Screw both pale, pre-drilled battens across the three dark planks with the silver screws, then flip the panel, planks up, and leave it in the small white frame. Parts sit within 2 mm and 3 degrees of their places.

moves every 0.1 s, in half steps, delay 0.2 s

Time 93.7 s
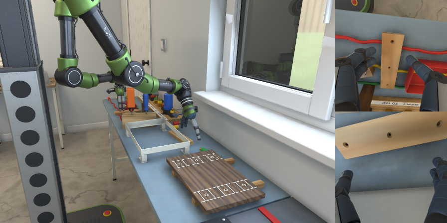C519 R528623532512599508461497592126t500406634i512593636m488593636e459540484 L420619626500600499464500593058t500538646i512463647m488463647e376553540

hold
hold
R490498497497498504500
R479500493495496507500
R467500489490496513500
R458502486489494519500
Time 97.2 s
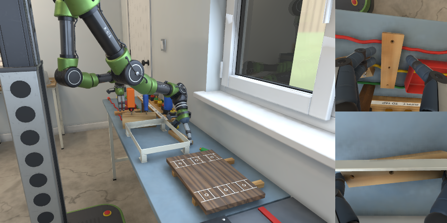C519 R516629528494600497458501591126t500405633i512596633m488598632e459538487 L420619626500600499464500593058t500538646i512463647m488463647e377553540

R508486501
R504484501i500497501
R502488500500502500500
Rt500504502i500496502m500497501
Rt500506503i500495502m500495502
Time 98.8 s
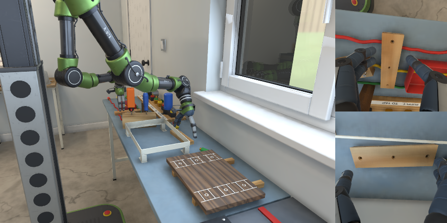C519 R522620529496600498448500585126t500416641i512583642m488585640e458540484 L420619626500600499464500593058t500538646i512463647m488463647e376553540

Rt500509502i500494502m500493503
Ri500496501m500493502
Ri500498500m500496501
R500498498500496500500
R507498497502486498500m500498500
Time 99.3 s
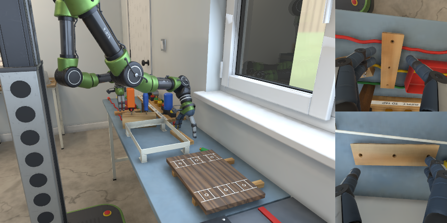C519 R522620529497600498447500585126t500429645i512571647m488572646e458540484 L420619626500600499464500593058t500538646i512463647m488463647e376553540

R513498496503472496500
R521498493503458494500
R525498494503446494500
R525500492503440496500
R525498492502436498500
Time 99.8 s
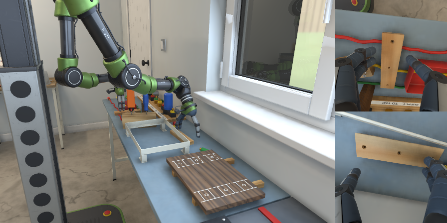C519 R525620529499600499428500569124t500429645i512570647m488570647e455543480 L420619626500600499464500593058t500538646i512463647m488463647e376553540

R524498489502434500500
R522498489500434500500
R518500488500434498500
R514498488500436498500
R510498485502436498500
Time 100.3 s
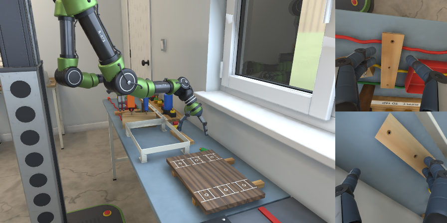C519 R530620527500600499404500529124t500429645i512570647m488570647e453546475 L420619626500600499464500593058t500538646i512463647m488463647e377553540

R508498483502436500500
R505500482502438500500
R502500484500444500500
R500500488500456498500
R499498490500468498500
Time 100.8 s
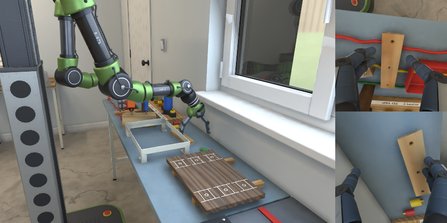C519 R533620524500600500403500476124t500429645i512570647m488570647e449549467 L420619626500600499464500593058t500538646i512463647m488463647e377553540

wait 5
Rt500498500i500502500m500502500
Rt500497500i500503500m500503500
Rt500497500i500504500m500503500
Rt500498500m500502500
hold
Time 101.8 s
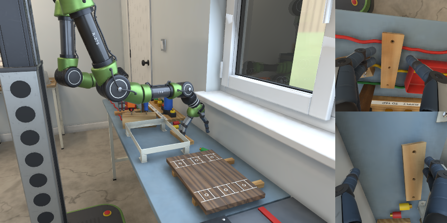C519 R533620523500600500407500462126t500426645i512574646m488573646e448549465 L420619626500600499464500593058t500538646i512463647m488463647e377553540

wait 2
R494508497500498500500
R491516495
R489524494
R488522496
R490522497
R492518497500500502500
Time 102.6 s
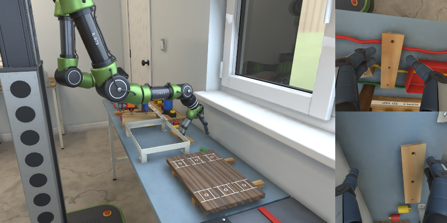C519 R532623522500600500408500462126t500425645i512574646m488574646e447550465 L420619626500600499464500593058t500538646i512463647m488463647e376553540

R496512497
Rm500501500
hold
hold
Rt500505500i500496500m500496500
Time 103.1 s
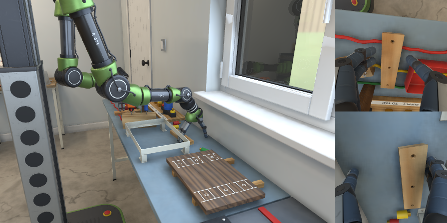C519 R530626522499600500408499462126t500425645i512574647m488574647e447550465 L420619626500600499464500593058t500538646i512463647m488463647e376553540

Ri500495500m500495500
Rt500505500i500495500
Rt500505500i500496500m500496500
Rt500505500i500495500m500495500
Rt500505500
Rt500505500i500496500m500496500
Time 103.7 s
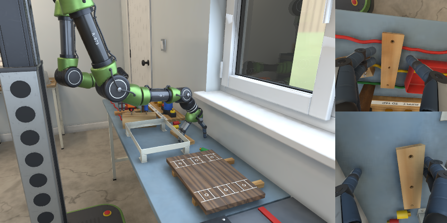C519 R530626522499600500408499462116t500433646i512566647m488567647e447550465 L420619626500600499464500593058t500538646i512463647m488463647e376553540

Rt500505500i500496500m500496500
Rt500505500i500496500m500496500
Rt500505500i500496500m500496500
Rt500505500i500496500m500496500
Rt500505500i500496500m500496500
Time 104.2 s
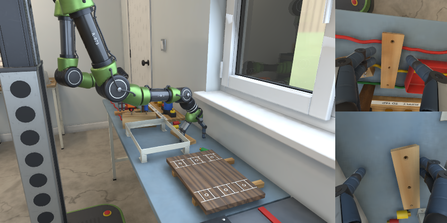C519 R530626522499600500408499462103t500441646i512560647m488561647e447550465 L420619626500600499464500593058t500538646i512463647m488463647e377553540

Rt500505500i500496500m500496500
Rt500505500i500496500m500495500
Rt500505500i500496500m500495500
Rt500505500i500496500m500495500
Rt500505500i500496500m500495500
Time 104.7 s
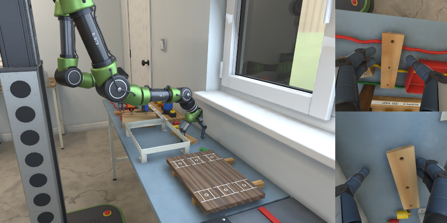C519 R530626522499600500408499462091t500448646i512555647m488556647e447550465 L420619626500600499464500593058t500538646i512463647m488463647e377553540

Rt500505500i500495500m500495500
Rt500505500i500495500m500495500
Rt500505500i500495500m500495500
Rt500505500i500495500m500495500
Rt500505500i500495500m500495500
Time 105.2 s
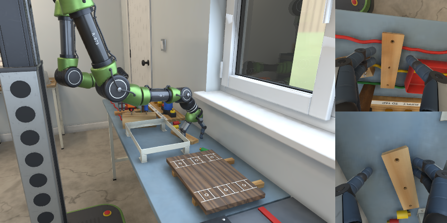C519 R530626522499600500408499462076t500456646i512548647m488549647e447550465 L420619626500600499464500593058t500538646i512463647m488463647e377553540

Rt500505500i500495500m500495500
Rt500505500i500495500m500495500
Rt500505500i500495500m500495500
Rt500505500i500495500m500495500
Rt500505500i500495500m500495500
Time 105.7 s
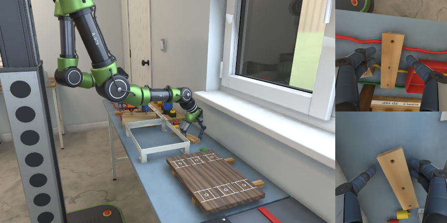C519 R530626522499600500408499462063t500462646i512542647m488543647e447550465 L420619626500600499464500593058t500538646i512463647m488463647e377553540

Rt500505500i500495500m500495500
Rt500505500i500495500m500495500
Rt500505500i500495500m500495500
Rt500505500i500495500m500495500
Rt500500499i500495500m500500499
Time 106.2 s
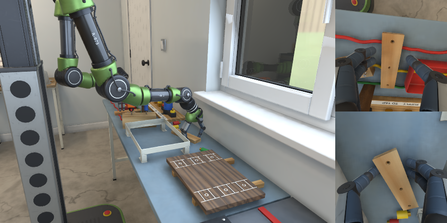C519 R530626522499600500408499462050t500469646i512535647m488536647e447550465 L420619626500600499464500593058t500538646i512463647m488463647e377553540

Rt500499500i500495500
Ri500495500
Ri500495500
Rt500502500i500499500m500499501
Rt500507498i500497499m500496500
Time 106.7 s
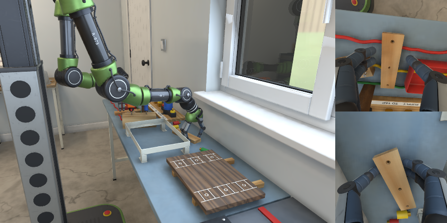C519 R530626522499600500408499462046t500469646i512528647m488536646e447550465 L420619626500600499464500593058t500538646i512463647m488463647e377553540

Rt500511497i500494498m500493500
Rt500511497i500491498m500492499
Rt500511498i500490498m500491499
Rt500510498
hold
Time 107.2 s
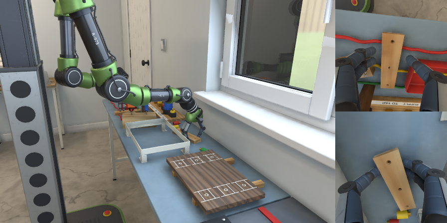C519 R530626522499600500408499462043t500472645i512528647m488535646e447550465 L420619626500600499464500593058t500538646i512463647m488463647e377553540

hold
R498484498t500516495i500486496m500488498
R498468498t500519494i500484495m500486497
R501458496500500498500i500483495m500485497
R503456492503502494500
R512462471510512485500
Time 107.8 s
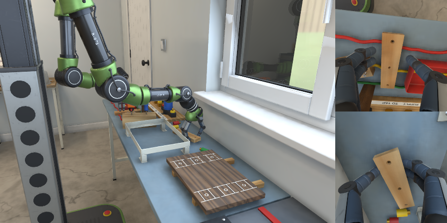C519 R530624522499600500408499462041t500472645i512528646m488534646e447550464 L420619626500600499464500593058t500538646i512463647m488463647e376553540

R522466447520522473500
R529460413530532460500
R530446389535540454500
R526434372534550460500
R525430364530556474500
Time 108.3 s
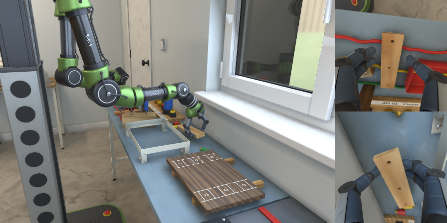C519 R535615514515598510405517474041t500473645i512528646m488534646e438553456 L420619626500600499464500593058t500538646i512463647m488463647e377553540

R524440360521566493500
R523456356512574512500
R516474361508578527500
R507488368505580539500
R492498376503580547500
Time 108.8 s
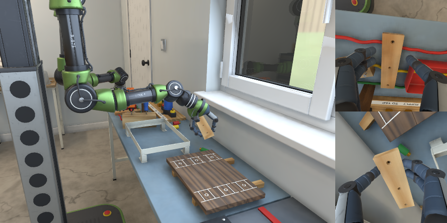C519 R541601480536592514409531529041t500473645i512528646m488534646e425554448 L420619626500600499464500593058t500538646i512463647m488463647e377553540

R479506378505578551500
R465514376505576551500
R458520369505576547500
R453530364503572535500
R451540362499566522500
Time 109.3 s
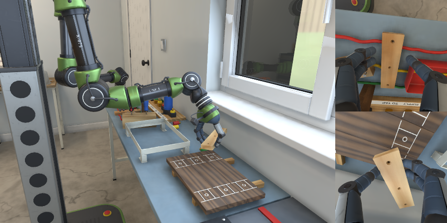C519 R539602454510599505433502574041t500473645i512528646m488534646e436553450 L420619626500600500464500593058t500538646i512463647m488463647e377553540

R450542370495554509500
R452538382492546501500
R460526409492536497500
R471514437495526495500
R482504467496516497500
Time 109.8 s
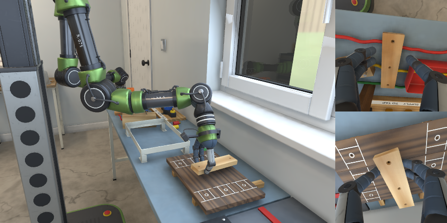C519 R527611422497600504479495598041t500473645i512528646m488534646e439553446 L420619626500600500464500593058t500538646i512463647m488463647e377553540

hold
hold
R498498498
hold
R501498496
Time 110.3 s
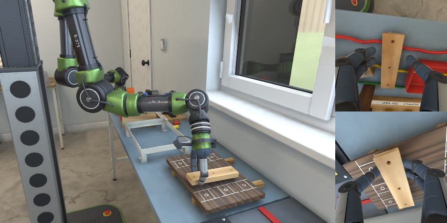C519 R524612416499600502489498599041t500473645i512528646m488534646e438553446 L420619626500600500464500593058t500538646i512463647m488463647e377553540

R510502483501498496500
R525506467501498494500
R535508452501498492500
R540508449501498492500
R530510458
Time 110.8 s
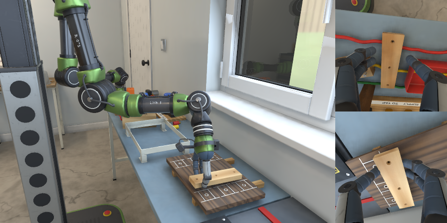C519 R528613411501600503487497599041t500473645i512528646m488534646e441552445 L420619626500600500464500593058t500538646i512463647m488463647e377553540

R520512473501500496500
R508510487
R503508494
R498506500
R498506500
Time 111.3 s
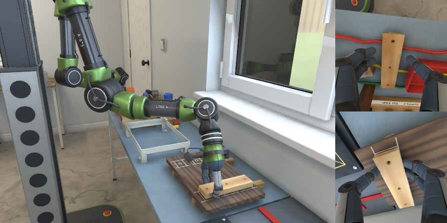C519 R533616405504600504487497599041t500473645i512528646m488534646e446551443 L420619626500600500464500593058t500538646i512463647m488463647e377553540

R498504500
R498504500
hold
hold
R498502502
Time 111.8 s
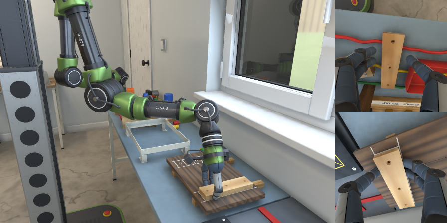C519 R533617404504600503487497599041t500473645i512528646m488534646e446551443 L420619626500600500464500593058t500538646i512463647m488463647e377553540

R497502504502500500500
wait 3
Rt500509498i500491498m500492499 L498516500t500497499i500503499m500503499
R498500502t500499500i500499500m500499500 L498532502t500487497i500510498m500510498
R498498500t500498500i500501500m500501500 L498540502t500494499i500504499m500504499
R498498500t500497500i500503500m500503500 L500536500t500501501i500499501m500499501
R498496500t500497500i500504500m500504500 L498522500
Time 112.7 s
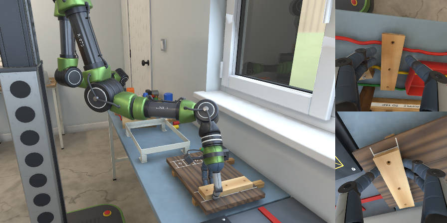C519 R533617405504600504487497599043t500471645i512529647m488534647e446551443 L420622626500600499464500593046t500531644i512468646m488468646e377553541

R498492500t500491500i500509500m500508500 L498510500
R498482500t500489501i500510500 Li500499500m500499500
R498470500m500504500
R498462500m500499500
R498460502500498500500m500499500
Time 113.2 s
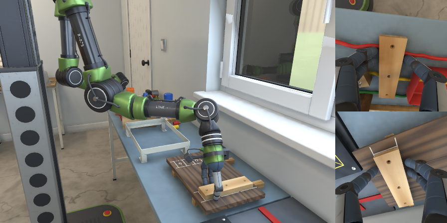C519 R533616405504600504487497599059t500463645i512536647m488541647e445551443 L420626626500600500464500593052t500535646i512466647m488466647e377553541

R498460516496492499500
R497460536490484497500
R492460568483474493500
R488462595475464490500
R483464619469454488500
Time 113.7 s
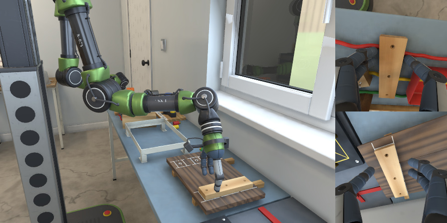C519 R533606409505600500481501598066t500458646i512540647m488541647e441552445 L420626626500600500464500593052t500535646i512465647m488465647e377553541

R481468635468448485500
R480474643470446486500
R482480643470446486500
R484482629472450486500
R484482613475454488500
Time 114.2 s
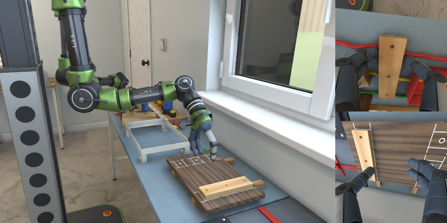C519 R530600434517597482451524584066t500458646i512540647m488541647e426554448 L420626626500600500464500593052t500535646i512465647m488465647e377553541

R484484585483466492500
R486486559489474492500
R490490529495486495500
hold
hold
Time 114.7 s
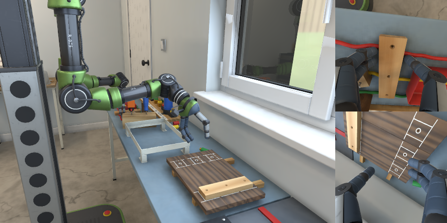C519 R527596457532591473431542558066t500458646i512540647m488541647e419554445 L420626626500600500464500593052t500535646i512465647m488465647e377553541

R498500500
hold
Lt500495500i500504500m500504500
Li500505500m500505500
Lt500495500i500505500m500505500
Lt500494500i500505500m500505500
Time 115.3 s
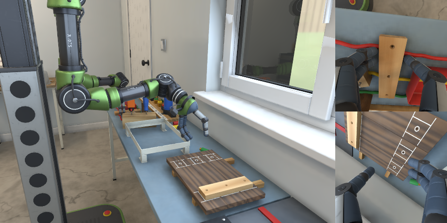C519 R526595459534590473430543556066t500458646i512540647m488541647e418553445 L420626626500600500464500593047t500532646i512468647m488468647e377553541

Lt500494500i500505500m500505500
Lt500498500i500501500m500501500
Lt500493498i500506499m500506499
Lt500486495i500511497m500511497
R498498502 L498496498t500482494i500515496m500515496
R495494518 L498484498
R492488541 L500472498t500483495i500515496m500515496
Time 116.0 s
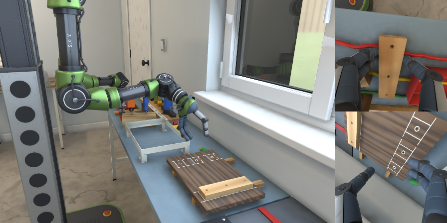C519 R526595459534590473430543556066t500458646i512540647m488541647e418553445 L420626626500600499464500593040t500528645i512471647m488471647e377553541

R484480568 L500462500
R479474590500498500500 L500458500
R476472600 L498456500
R476472596 L501450504502498498500
R479478576 L510436516502494498500
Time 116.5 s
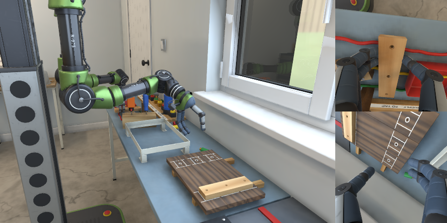C519 R524591472534590473429544556066t500458646i512540647m488541647e423554447 L420620626500600500464500593039t500527645i512471647m488471647e377553540

R482484554 L522418529503490496500
R490492529 L539396540505486495500
L551380542505484495500
L562370535507486493500
L567368528507490493500
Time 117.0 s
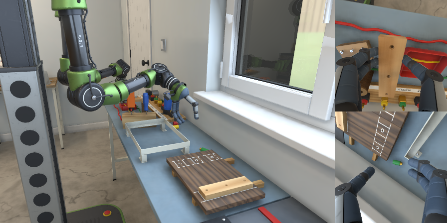C519 R520588486534590473429544556066t500458646i512540647m488541647e428554451 L425602632502600502457499590039t500527645i512471647m488471647e381554547

R498498498 L569368524507492493500
L567370524507492495500
L561378523507490495500
L551392522505490495500
L538416514503492494500
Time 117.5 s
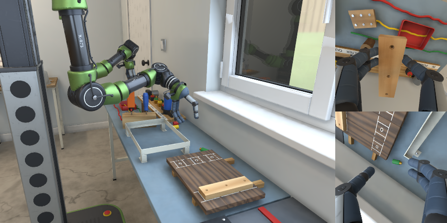C519 R520587486534590473429543556066t500458646i512540647m488541647e428554451 L439575638506600508450496587039t500527645i512471647m488471647e392553559

L525440508501494494500
L512466502501496496500
hold
hold
hold
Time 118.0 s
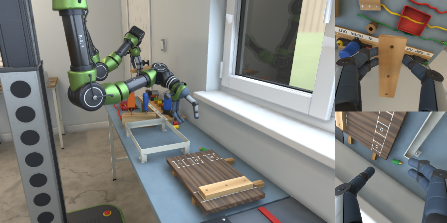C519 R520587486534590473429543556066t500458646i512540647m488541647e428554450 L448557642509599511445496583039t500527645i512471647m488471647e402550569

hold
B499495498
B496486495
B492476492
B490466490
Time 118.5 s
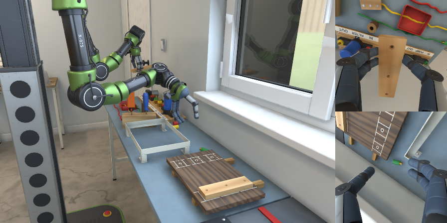C519 R520587485534590472429544556066t500458646i512540647m488541647e428554450 L449558641510599510445497584039t500527645i512471647m488471647e403550569

B487458487
B485451484
B483445482
B482440481
B480438479
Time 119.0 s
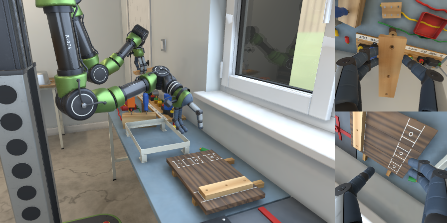C519 R521587451532590471433543560066t500458646i512540647m488541647e427554420 L459557610510599510450496587039t500527645i512471647m488471647e409550541

B479436478
B480436479
B481437480
B481440480
B482445482
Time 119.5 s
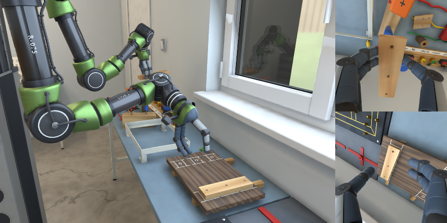C519 R520587404530590469438543565066t500458646i512540647m488541647e423554381 L470557567511599509457496590039t500527645i512471647m488471647e415550503

B485451484
B488458486
B490467489
B492476492
R497498506 B495485495
